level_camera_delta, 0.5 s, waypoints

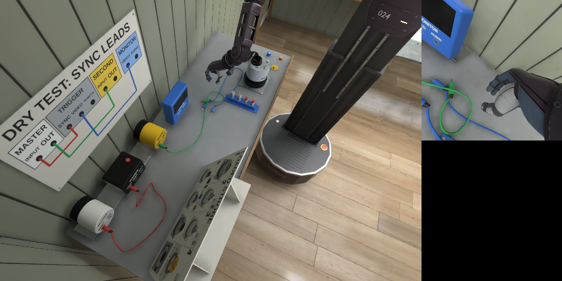R 51 788 769, -4 100 -7, -90 0 44, 24, tips 13 21 104, 20 57 105, 5 58 105, -9 34 55, -18 33 50. Base. Camera 1644, 4 87 49, 100 -5 0

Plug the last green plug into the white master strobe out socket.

R484549468496503503501t500500500m500500500r500500500l501500500 B500500500
